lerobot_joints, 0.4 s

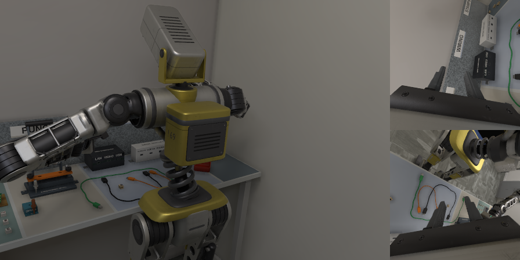R joints 62 47 -47 115 -60 102 28, 301 -127 306, -45 44 -78, -55 55 63, 44. L joints -21 70 -15 137 -56 -15 22, 394 175 249, 81 -57 -8, -12 -3 -99, 45. Torso joints 477. Base. Camera -860 549 707, 78 -54 -32, -54 -84 8
{"right_j1.pos": 62.0, "right_j2.pos": 47.2, "right_j3.pos": -47.5, "right_j4.pos": 115.5, "right_j5.pos": -60.3, "right_j6.pos": 102.4, "right_j7.pos": 27.9, "right_grip.pos": 40, "left_j1.pos": -21.1, "left_j2.pos": 70.0, "left_j3.pos": -15.2, "left_j4.pos": 137.5, "left_j5.pos": -55.8, "left_j6.pos": -14.9, "left_j7.pos": 22.5, "left_grip.pos": 41, "t1.pos": 476.7, "forward.pos": 0.0, "left.pos": 0.0, "turn_left.pos": 0.0}

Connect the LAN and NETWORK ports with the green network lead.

{"right_j1.pos": 61.0, "right_j2.pos": 45.6, "right_j3.pos": -63.5, "right_j4.pos": 117.1, "right_j5.pos": -73.3, "right_j6.pos": 101.8, "right_j7.pos": 50.9, "right_grip.pos": 40, "left_j1.pos": -2.7, "left_j2.pos": 83.2, "left_j3.pos": -42.1, "left_j4.pos": 141.9, "left_j5.pos": -8.4, "left_j6.pos": -32.6, "left_j7.pos": -19.5, "left_grip.pos": 41, "t1.pos": 476.8, "forward.pos": 0.0, "left.pos": 0.0, "turn_left.pos": 0.0}
